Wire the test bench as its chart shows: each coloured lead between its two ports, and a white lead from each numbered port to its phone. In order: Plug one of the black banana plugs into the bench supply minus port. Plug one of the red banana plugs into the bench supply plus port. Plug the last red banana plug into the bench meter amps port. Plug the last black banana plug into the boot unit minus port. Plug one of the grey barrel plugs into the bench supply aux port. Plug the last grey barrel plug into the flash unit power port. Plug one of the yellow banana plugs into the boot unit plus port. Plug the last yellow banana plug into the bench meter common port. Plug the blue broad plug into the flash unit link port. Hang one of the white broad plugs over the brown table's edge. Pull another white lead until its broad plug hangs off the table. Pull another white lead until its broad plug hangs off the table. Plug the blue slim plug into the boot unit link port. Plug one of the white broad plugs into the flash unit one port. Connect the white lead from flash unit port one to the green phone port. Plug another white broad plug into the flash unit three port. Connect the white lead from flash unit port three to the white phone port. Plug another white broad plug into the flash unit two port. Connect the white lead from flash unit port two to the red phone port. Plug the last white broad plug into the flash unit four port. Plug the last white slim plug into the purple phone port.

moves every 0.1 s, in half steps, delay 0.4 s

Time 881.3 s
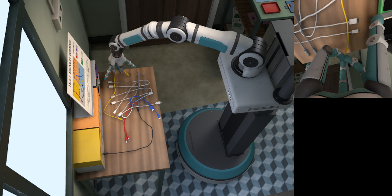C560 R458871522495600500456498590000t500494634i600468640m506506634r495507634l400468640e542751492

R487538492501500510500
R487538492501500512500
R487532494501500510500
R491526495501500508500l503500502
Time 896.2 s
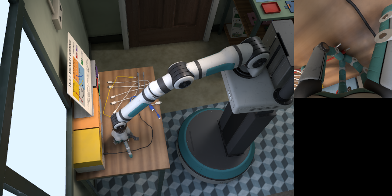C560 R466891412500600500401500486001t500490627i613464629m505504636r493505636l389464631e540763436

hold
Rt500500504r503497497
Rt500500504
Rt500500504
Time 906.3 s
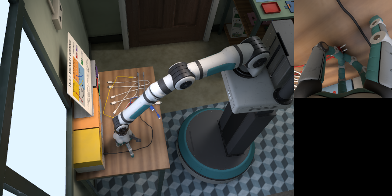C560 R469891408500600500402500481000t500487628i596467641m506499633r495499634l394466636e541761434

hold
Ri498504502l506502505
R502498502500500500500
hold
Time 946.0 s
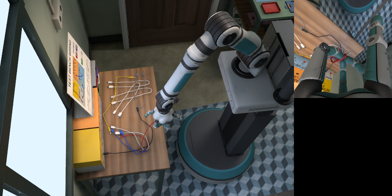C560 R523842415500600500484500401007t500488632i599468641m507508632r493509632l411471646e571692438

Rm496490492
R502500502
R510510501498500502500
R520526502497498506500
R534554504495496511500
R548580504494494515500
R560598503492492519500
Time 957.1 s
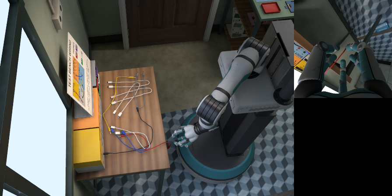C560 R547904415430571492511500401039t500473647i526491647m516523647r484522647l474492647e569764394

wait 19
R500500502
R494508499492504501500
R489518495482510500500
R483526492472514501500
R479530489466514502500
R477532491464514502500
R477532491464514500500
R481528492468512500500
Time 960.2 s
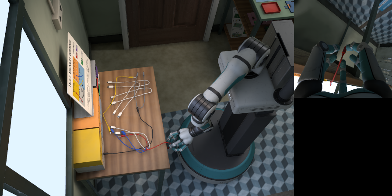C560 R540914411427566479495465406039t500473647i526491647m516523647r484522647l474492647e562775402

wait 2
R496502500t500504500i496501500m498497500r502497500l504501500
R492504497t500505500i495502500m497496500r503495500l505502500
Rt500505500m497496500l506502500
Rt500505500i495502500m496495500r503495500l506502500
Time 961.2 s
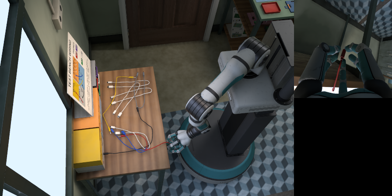C560 R537917410427564476492457410031t500477647i522493647m514520647r486519647l478493647e561780405

Rt500505499i494502499m496495499r504495499l506502499
Rt500505500i494502499m496495499r504495499l507502499
Rt500505500i494502499m496495499l507502499
Ri499500499m499499499r501499499l501500499
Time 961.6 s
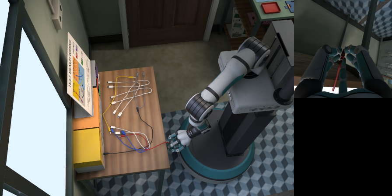C560 R537917410427564476492457410017t500484647i516495647m510514647r491513647l485495647e561780405

Rt500504497i493502496m496494496r505493496l508503495
Rt500509495i485504492m491487492r509487492l516505491
Rt500514492i479506488m487482488r513481487l522507487
Rt500514492i479507487m487482487r513482486l521507486
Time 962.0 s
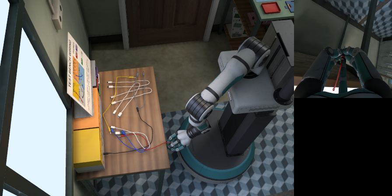C560 R537917410427564476492457410009t500488647i513496648m507510648r493510648l489496649e561780405

Rl521507486
R502490502498502500500
R504476502496504498500
R506452501491510495500
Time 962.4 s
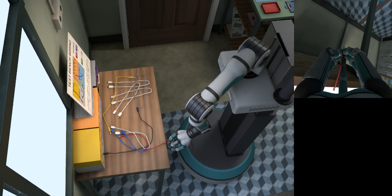C560 R537917410427564476492457410006t500489647i511496647m507509647r494509647l490497648e561780405

R508422501485518492500
R510398501479524489500
R510382501475528489500
R506384499463538489500
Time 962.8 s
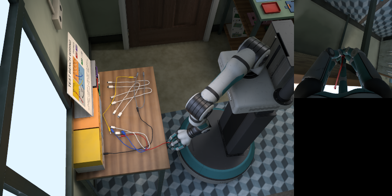C560 R537915410427564477490456411005t500489647i511496647m507509647r494508647l491497648e561778405

R501396494447554489500
R494416487435564488500
R486438484431566489500
R484456484431568489500
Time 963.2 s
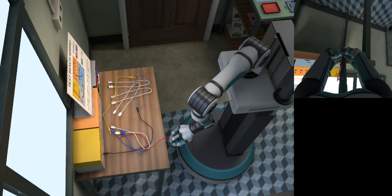C560 R539894410428566479472445421005t500489647i511496647m507509647r495508647l491497648e561756401

R484462482429568491500
R484464482428566493500
R484464484428566493500
R484464484426566493500
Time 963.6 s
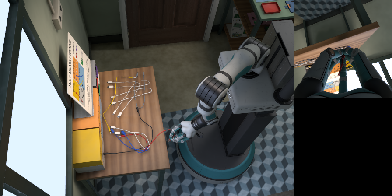C560 R538876408426565482441425471005t500489647i511496647m507509647r495508647l491497648e566737400

R484466484424564495500
R484466484424562495500
R482466484424562495500
R472468480426562497500
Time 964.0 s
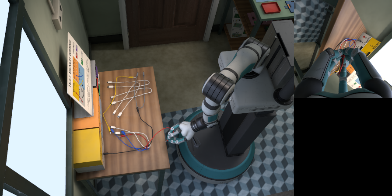C560 R534868404423562487439433543005t500489647i511496647m507509647r495508647l491497648e571729398

R459472477426560499500
R439480472437550500500
R423494470457534503500
R413504471475520505500
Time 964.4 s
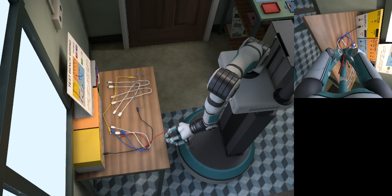C560 R530861400420559490471477593005t500489647i511496647m507509647r495508647l491497648e574722399

R411512473489508507500
R411514473497502508500
R413514473501500508500
R413514473501498510500
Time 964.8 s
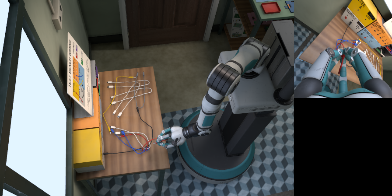C560 R514857392417555494509523597005t500489647i511496647m507509647r495508647l491497648e570722403

R413514473499496510500
R412518475499496508500
R416522475501498508500
R426528481501498508500
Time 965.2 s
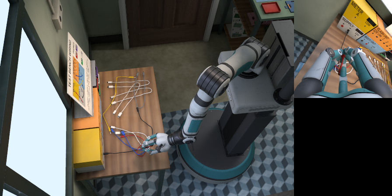C560 R494861386414550495510526596005t500489647i511496647m507509647r495508647l491497647e563731405

R437532486
R447534491
R452538494
R454542496500498502500
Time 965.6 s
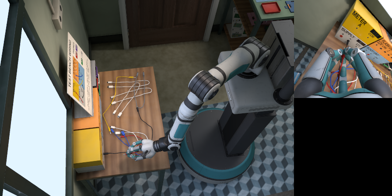C560 R477865380411546494507527596005t500489647i511496647m507509647r495508647l491497647e559740406

R456544497
R464538500
R474526501
R486514500
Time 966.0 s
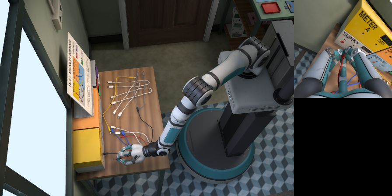C560 R463874377410544493506527596005t500489647i511496647m507509647r495508647l491497647e554757409

hold
R502500502
hold
hold
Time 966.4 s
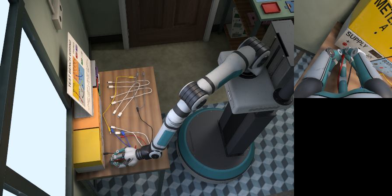C560 R455881377410543493505527596005t500489647i511496647m507509647r495508647l491497647e553765411

hold
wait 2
R502496502
hold
hold
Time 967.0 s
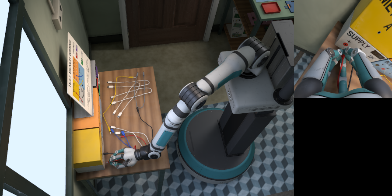C560 R455882376410543493505527596005t500489647i511496647m507509647r495508647l491497647e553767411

hold
R500498500499500510500
R498498500498502518500
R496500501498502518500
R494500501498502518500
R494500501499502512500
R494498501
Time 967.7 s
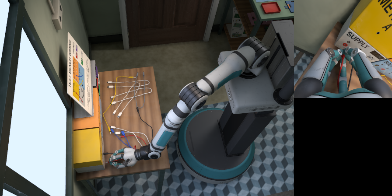C560 R454882376408539493504528596005t500489647i511496647m507508647r494508647l491497647e554770411

R492498501
R492500501
R490500501
R490502503
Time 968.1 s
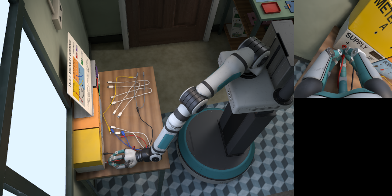C560 R453882376405530494503529596005t500489647i511496647m507509647r494508647l491497647e555776411

R492500503
hold
R498498502
hold
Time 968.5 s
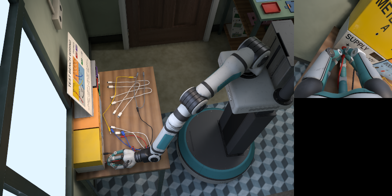C560 R451883376405530494503529596005t500489647i511496647m507508647r494508647l491497647e555778412

hold
R494498501
R490498501
R486498500
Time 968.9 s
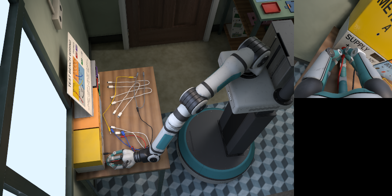C560 R450883376405529494503529596005t500489647i511496647m507508647r494508647l491497647e555778412

R484498500
R482496502
R480496501
hold
hold
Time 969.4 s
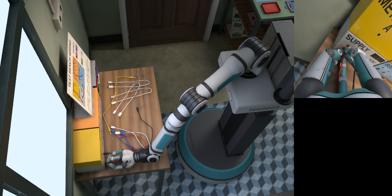C560 R450883376405530494503529596005t500489647i511496647m507509647r494508647l491497648e555779413

R496496501
R504496502m488483487r512483487
R504496502t500507495i487504492m492489491r508489491l513504491
Rt500497498i500500496m500500496r500500496l500500496
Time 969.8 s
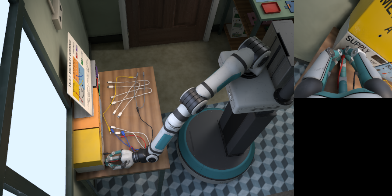C560 R448883376405530494503529596005t500490646i511496647m507509647r494508647l491497648e555780413

Rt500490500i509498499m506508499r494508499l490497499
R504496502t500489501i510497500m507509500r493510500l489496500
Rt500490501i511497501m507510501r493510501l488496500
Rt500496500i505498501m503505501r494508501l494498500
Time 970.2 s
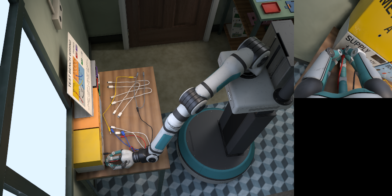C560 R449883376405529494503529596006t500489647i511496647m507509647r494509647l490497648e555779413

Rm501501500
Rt500498500i502500500m501501500r495506500l496499501
R512498503t500495500i505499500m503504500r493508500l492498501
R524494505r492508501l492498501
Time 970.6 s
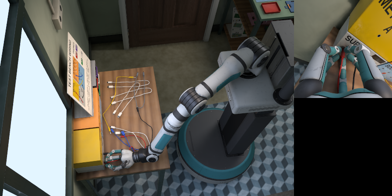C560 R449883376405529494503529596026t500478647i520494646m512517646r489516646l481494646e554779413

R540486505500500500500r492507501l496499500
R552476504500500498500
R558460507500500496500r497502501l501500500
R561446510501500492500r499500500
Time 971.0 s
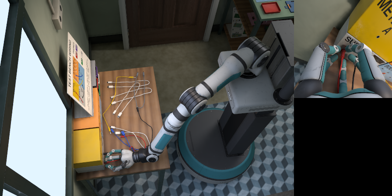C560 R450882376405530494503529596036t500474646i524492646m515520646r485523645l475492647e554776412

R571432515499502490500r501498500
R576422522498502488500r502497500
R577424542494504485500r503496500
R575428562488506486500r504496500
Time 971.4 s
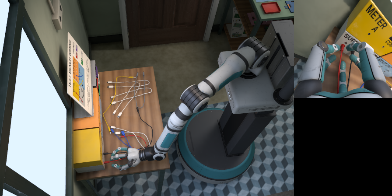C560 R461876377406532493503529596044t500472646i527492646m516522647r479528647l473491647e555760408

R569436579480508485500
R564444589476510485500
R561448594473512487500
R563448594471514486500
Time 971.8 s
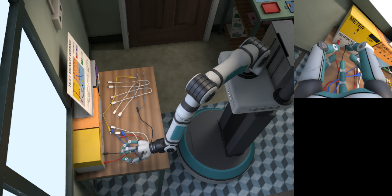C560 R477860384409541493507532595042t500472646i527492646m517522647r481525647l473491647e558734409

R563446592469516486500
R561446592469520488500
R558452586471520488500
R551458575473518491500
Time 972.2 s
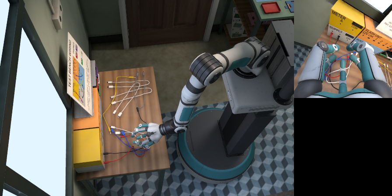C560 R489850400413549491516545588040t500472646i527492646m517522647r483522647l473491647e560719417

R536470555481514494500
R522480535488510497500
R510490517
hold
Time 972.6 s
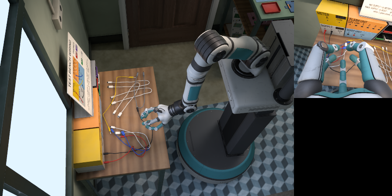C560 R502839419417555491532561573040t500472646i527492646m517522647r484522647l473491647e563703430

R502500502500500500500
hold
hold
Rt500491503i511496504m505507503r495507503l488496504
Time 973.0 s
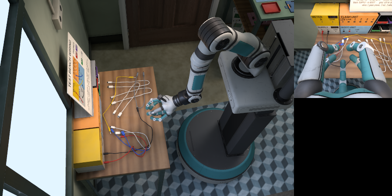C560 R508835427418557491539566564040t500472646i527492646m517522647r484522647l473491647e566697436

Rt500471507i538487506m517523506r483524506l462488505
Rt500455504i561480498m528538503r472538503l439480497
Rt500448498i568478484m528539499r472539499l432478484
Rt500464494m523531494r477531494l453485483
Rt500480495i525492486m513518495r487518495
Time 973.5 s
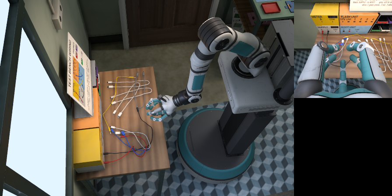C560 R508835427418557491539566564042t500471647i528491647m517523647r483523647l471491647e566698436

Rt500493497i513496491l488496491
Ri508497494l490497492
Rt500500499
R501504494i505498496
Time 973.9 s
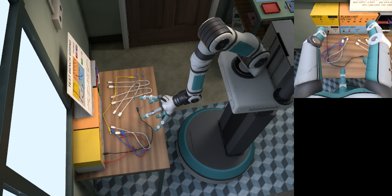C560 R508835427418557491539566564153t500413648i600468639m549567649r451567649l399467639e566698436

R499512480500500498500
R493526459501498494500
R489538440503498492500
R487548428503498490500
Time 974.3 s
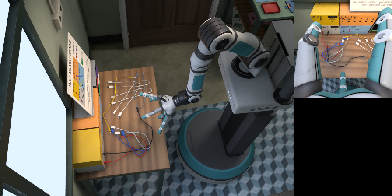C560 R508835427418557491539566564158t500410647i609464632m553572647r447572647l389464631e566698436

R484554417501500490500
R486552422499500490500
R490544434497500492500
R493528457497502494500
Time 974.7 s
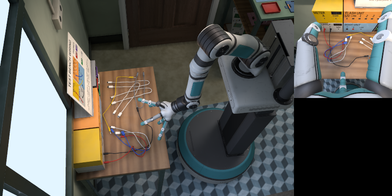C560 R506842416421561491542564565158t500410646i613463629m553573647r447573647l388464630e565704426

R497516473
R499506488
hold
hold
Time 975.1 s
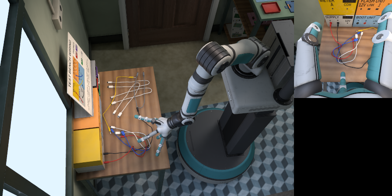C560 R503853400425566492546561565158t500410646i613463629m553573647r447573647l388464630e564712417

hold
hold
R500498504508492497500t500505501m498497500r502497500
R497498506517482494500t500508501m496495500r504495500
R495500511530466490500t500511500m494492499r506492499
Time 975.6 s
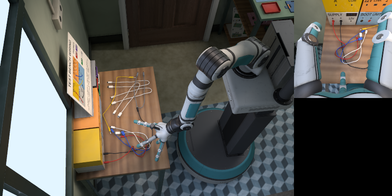C560 R502855398426566492547561564158t500410646i613463629m553573647r447573647l388464630e565713415

R494502513542448485500t500510499m494492499r506492499
R492502517550434484500t500508499m494492499r506492499
R490504517550426484500t500506500m494492500r506492500
R490504517546420486500t500505500m494492500r506492500
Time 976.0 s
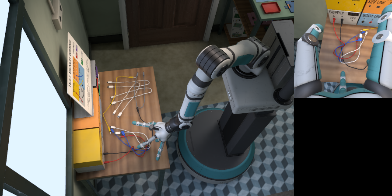C560 R502855398429570491542553574153t500416647i613463629m550568647r450568647l388464630e564712417

R490504517542416485500t500505500m493491500r507491500
R490504519540414487500t500506500m493490500r507491500
R490502517539416491500t500507500m493490500r507490500
R492502515539420493500t500508500m493490500r507490500
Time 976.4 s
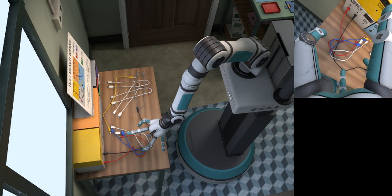C560 R500857401443581486500517599130t500427646i613463629m543558646r457558647l388464630e562709424

R492502513539424495500t500508500m493490500r507490500
R495504511535430496500t500508500m493490500r507490500
R495504511529434496500t500508500m493490497r507490497
R495502511527436493500t500509500m493491493r507490493
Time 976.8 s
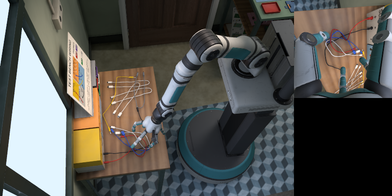C560 R498858404461590482441490580107t500434646i613463629m535547646r465548647l388464630e559708432

R495502509521440493500t500510500m493491490r507491490
R495502509517444492500t500511500m494492489r506492489
R495502509517446492500t500511496m494492492r506492492
R495502509515440492500t500511492m494492496r506492496
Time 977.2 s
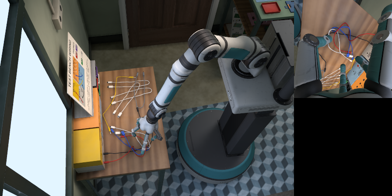C560 R497860407472595488409477534081t500444646i613463629m526536645r474536645l388464630e557709433

R495502511515432490500t500511489m493491499r506491499
R492504513513426490500t500511490m494491500r506491500
R492512513514420488500t500511493m497495499r503495499
R493524511514420486500t500509497m497496499r503496499
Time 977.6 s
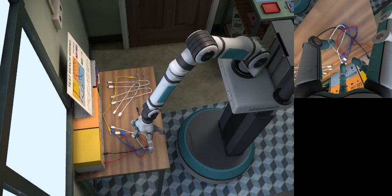C560 R495861409482598492402481489054t500457645i613463629m518525633r482525633l388464630e555711434

R495540509511436489500t500507499
R497556508509458493500t500505500m499499500
R501564504504480497500t500505500
R502562502t500502500m500499500
